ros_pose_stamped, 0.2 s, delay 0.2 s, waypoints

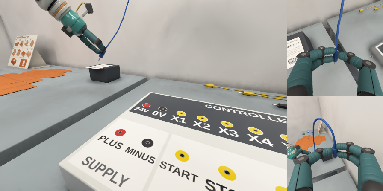R 737 -78 1180, 69 69 -20, 71 -71 -1, 7, tips 0 -13 130, 12 10 131, -12 11 131. L 679 150 956, 36 -58 -73, -85 -53 1, 5, tips 0 13 131, 12 -8 132, -12 -11 131. Base. Head 0 23. Camera 194 -1 983, 92 0 -39, 0 -100 0
right_pose: {position: {x: 0.7366, y: -0.0778, z: 1.1797}, orientation: {x: -0.718, y: -0.294, z: -0.582, w: 0.244}}
right_gripper: {position: 0.0066}
right_thumb: {thumb_x: 0.0000, thumb_y: -0.0133, thumb_z: 0.1296}
right_index: {index_x: 0.0115, index_y: 0.0097, index_z: 0.1311}
right_middle: {middle_x: -0.0115, middle_y: 0.0111, middle_z: 0.1310}
left_pose: {position: {x: 0.6789, y: 0.1499, z: 0.9558}, orientation: {x: 0.815, y: -0.449, z: 0.318, w: 0.182}}
left_gripper: {position: 0.0054}
left_thumb: {thumb_x: 0.0000, thumb_y: 0.0133, thumb_z: 0.1306}
left_index: {index_x: 0.0115, index_y: -0.0076, index_z: 0.1315}
left_middle: {middle_x: -0.0115, middle_y: -0.0108, middle_z: 0.1312}
base: {forward: 0.0000, left: 0.0000, turn_left: 0.000}
head: {pan: 0.001, tilt: 0.401}

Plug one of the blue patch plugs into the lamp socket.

right_pose: {position: {x: 0.7353, y: -0.0771, z: 1.1802}, orientation: {x: -0.720, y: -0.296, z: -0.579, w: 0.243}}
right_gripper: {position: 0.0000}
right_thumb: {thumb_x: 0.0000, thumb_y: 0.0003, thumb_z: 0.1210}
right_index: {index_x: 0.0115, index_y: -0.0018, index_z: 0.1226}
right_middle: {middle_x: -0.0115, middle_y: -0.0023, middle_z: 0.1235}
left_pose: {position: {x: 0.6777, y: 0.1496, z: 0.9565}, orientation: {x: 0.815, y: -0.448, z: 0.319, w: 0.181}}
left_gripper: {position: 0.0000}
left_thumb: {thumb_x: 0.0000, thumb_y: -0.0065, thumb_z: 0.1147}
left_index: {index_x: 0.0115, index_y: 0.0051, index_z: 0.1238}
left_middle: {middle_x: -0.0115, middle_y: 0.0072, middle_z: 0.1188}
base: {forward: -0.0378, left: 0.0332, turn_left: -0.147}
